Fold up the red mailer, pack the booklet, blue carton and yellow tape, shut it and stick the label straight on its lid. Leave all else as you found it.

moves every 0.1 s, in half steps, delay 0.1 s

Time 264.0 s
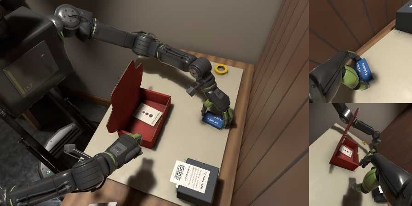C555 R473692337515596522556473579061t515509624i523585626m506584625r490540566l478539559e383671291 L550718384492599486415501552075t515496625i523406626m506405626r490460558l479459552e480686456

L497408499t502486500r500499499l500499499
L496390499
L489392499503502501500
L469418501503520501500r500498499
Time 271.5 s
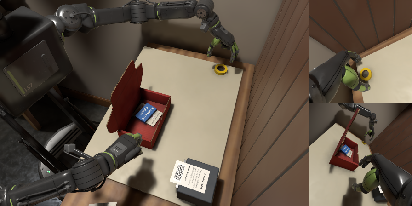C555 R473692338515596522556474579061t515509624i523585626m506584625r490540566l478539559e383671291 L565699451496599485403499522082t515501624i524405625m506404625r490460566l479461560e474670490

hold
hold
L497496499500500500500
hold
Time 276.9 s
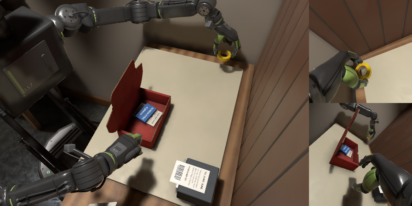C555 R473692337515596522556473579061t515509624i523585626m506584625r490540566l478539559e383671291 L566693451497599485402500520051t515486624i524420625m506420625r490458556l478458551e475668489

L432482450500548500500
L424494444501552502500
L420498439501554502500
L420500439498554501500
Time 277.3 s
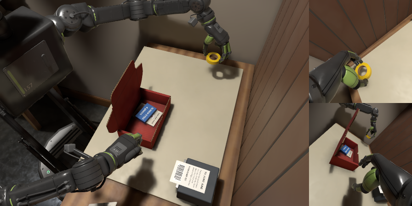C555 R473692338515596522556474579061t515509624i523585626m506584625r490540566l478539559e383671291 L553690442493599487413500549051t515486624i524420625m506420625r490458556l478458551e473668493

L419500437498556501500
L420500439501556502500
L419498437499556503500
L419498437498554501500
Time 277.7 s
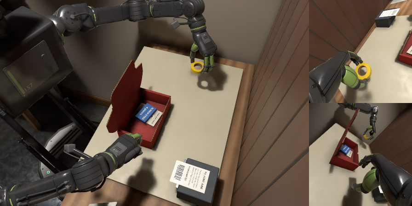C555 R473692338515596522556473579061t515509624i523585626m506584625r490540566l478539559e383671291 L534690428488599492443499582051t515486624i524420625m506420625r490458556l478458551e472669494

L420500439498554501500e510512480
L418500440501554502500
L417498438501554502500
L420498439498554501500
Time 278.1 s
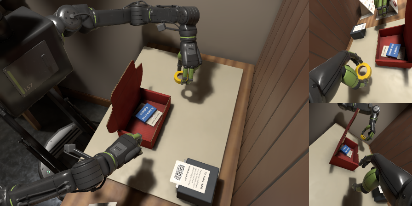C555 R473692338515596522556474579061t515509624i523585626m506584625r490540566l478539559e383671291 L517690415485599498480499598051t515486624i524420625m506420625r490458556l478458551e474672490

L420498439498554501500
L420500439501554502500
L420498439501554502500
L418498440500554500500
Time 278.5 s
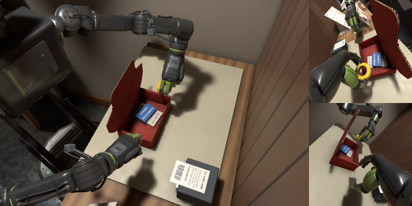C555 R473692338515596522556474579061t515509624i523585626m506584625r490540566l478539559e383671291 L500691402485599504521499598051t515486624i524420625m506420625r490458556l478458551e478677480

L417498438500554500500
L426498444501548502500e517504436
L451496465501530502500e511496463
L482496489498510501500
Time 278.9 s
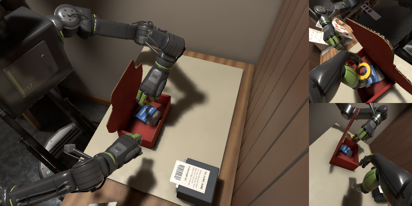C555 R473692337515596522556474579061t515509624i523585626m506584625r490540566l478539559e383671291 L485691391487599509553499585051t515486624i524420625m506420625r490458556l478458551e482679465

L496498501
hold
hold
hold
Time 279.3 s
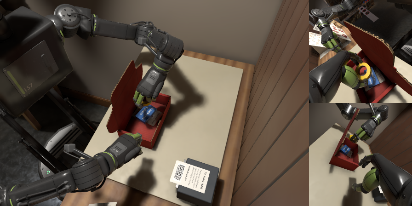C555 R473692338515596522556474579061t515509624i523585626m506584625r490540566l478539559e383671291 L483691390487599509557500582051t515486624i524420625m506420625r490458556l478458551e482679464

L499498498
hold
hold
L498498501
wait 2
L498534501
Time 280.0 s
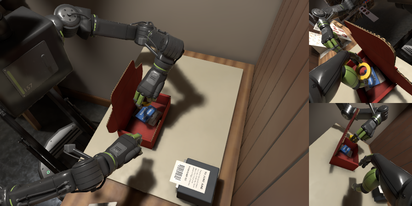C555 R473692337515596522556473579061t515509624i523585626m506584625r490540566l478539559e383671291 L483691390487599509556500583051t515486624i524420625m506420625r490458556l478458551e482679464

L498570501
L496578501
L498568501
L498552501
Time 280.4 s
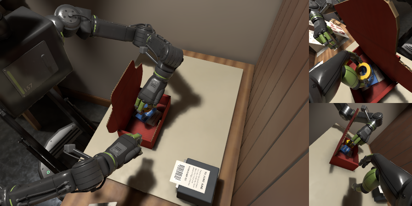C555 R473692337515596522556473579061t515509624i523585626m506584625r490540566l478539559e383671291 L483703390487599509556500583051t515486624i524420625m506420625r490458556l478458551e479684467

L497536499t500489499i500507500m500504500
L498518501t500496500i500502500m500501500
L498504501t500501500i500499500m500499500
Lt500503500i500497500m500497500
